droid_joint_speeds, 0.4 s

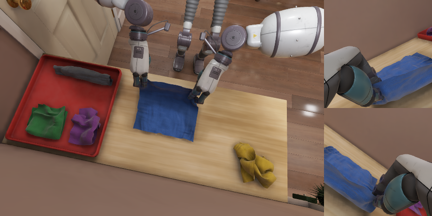R joints 125 71 -113 130 27 -56 81, 677 -280 91, 24 0 -97, 97 4 24, 0, tips 20 52 153, 31 63 155, 6 60 154. L joints 124 32 -114 120 22 -62 111, 700 -66 79, 24 -24 -94, -95 14 -27, 0, tips 20 -49 154, 30 -62 155, 4 -59 153. Torso joints 399. Base. Camera 980 -177 765, -29 -1 -96, -14 99 3

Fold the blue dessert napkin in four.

[0.10, -0.11, 0.02, -0.20, 0.49, 0.03, -0.27, 1.00, 0.000, 0.000, 0.000, 0.000, 0.000, 0.000, 0.000, 0.000, 0.000, 0.11, -0.04, -0.01, -0.15, 0.41, 0.19, -0.17, 1.00, 0.000, 0.000, 0.000, 0.000, 0.000, 0.000, 0.000, 0.000, 0.000, 0.007, 0.000, 0.000, 0.000]
